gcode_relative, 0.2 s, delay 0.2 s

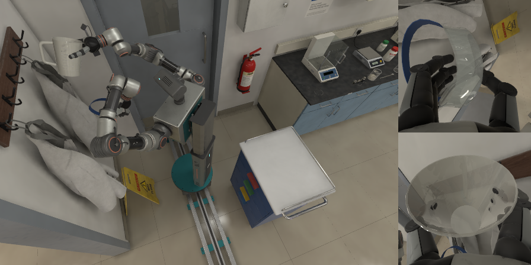R 510 219 1694, 42 91 5, 88 -39 -27, 108, tips 0 -65 145, 23 60 147, 0 60 147, -23 58 147. L 322 261 1384, 50 33 -80, -81 -15 -57, 36, tips 0 32 144, 23 -29 146, 0 -21 146, -23 -30 146. Base. Camera -448 720 2361, 24 -48 -85, -89 -45 0

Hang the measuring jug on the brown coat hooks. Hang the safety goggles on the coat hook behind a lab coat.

T1 G91 G1 X0.0 Y0.0 Z0.0 A0.0 B0.0 C0.0 S93.5
T2 G91 G1 X0.0 Y0.0 Z0.0 A0.0 B0.0 C0.0 S21.3
M100 (base) 8.1 -10.0 4.7
